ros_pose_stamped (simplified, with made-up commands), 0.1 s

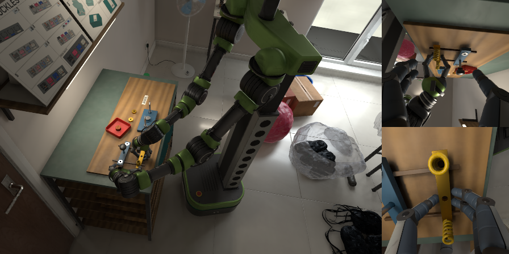R 573 161 910, 0 0 -100, -95 31 0, 22, tips 0 -20 146, 12 20 147, -12 18 147. L 645 282 1004, -22 -68 -70, 95 -30 0, 107, tips 0 63 145, 12 -61 146, -12 -61 147. Base. Camera 558 919 2082, -19 -62 -76, -98 17 11
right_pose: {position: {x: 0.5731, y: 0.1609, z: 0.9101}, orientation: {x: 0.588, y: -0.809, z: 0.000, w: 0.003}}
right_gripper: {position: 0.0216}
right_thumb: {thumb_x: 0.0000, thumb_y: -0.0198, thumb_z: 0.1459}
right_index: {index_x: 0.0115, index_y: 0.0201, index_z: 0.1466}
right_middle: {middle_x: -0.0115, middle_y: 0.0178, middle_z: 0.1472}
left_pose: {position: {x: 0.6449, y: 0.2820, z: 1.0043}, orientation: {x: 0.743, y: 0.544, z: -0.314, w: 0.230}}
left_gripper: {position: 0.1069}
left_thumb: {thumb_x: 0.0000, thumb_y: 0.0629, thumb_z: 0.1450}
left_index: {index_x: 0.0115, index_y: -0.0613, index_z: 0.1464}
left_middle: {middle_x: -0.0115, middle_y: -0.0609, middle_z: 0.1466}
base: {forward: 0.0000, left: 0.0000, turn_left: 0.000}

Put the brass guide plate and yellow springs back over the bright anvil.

right_pose: {position: {x: 0.5730, y: 0.1609, z: 0.9100}, orientation: {x: 0.588, y: -0.809, z: 0.000, w: 0.003}}
right_gripper: {position: 0.0047}
right_thumb: {thumb_x: 0.0000, thumb_y: -0.0193, thumb_z: 0.1458}
right_index: {index_x: 0.0115, index_y: 0.0151, index_z: 0.1466}
right_middle: {middle_x: -0.0115, middle_y: 0.0134, middle_z: 0.1472}
left_pose: {position: {x: 0.6450, y: 0.2821, z: 1.0043}, orientation: {x: 0.743, y: 0.544, z: -0.313, w: 0.230}}
left_gripper: {position: 0.1070}
left_thumb: {thumb_x: 0.0000, thumb_y: 0.0636, thumb_z: 0.1448}
left_index: {index_x: 0.0115, index_y: -0.0610, index_z: 0.1464}
left_middle: {middle_x: -0.0115, middle_y: -0.0608, middle_z: 0.1467}
base: {forward: -0.0001, left: -0.0001, turn_left: 0.000}
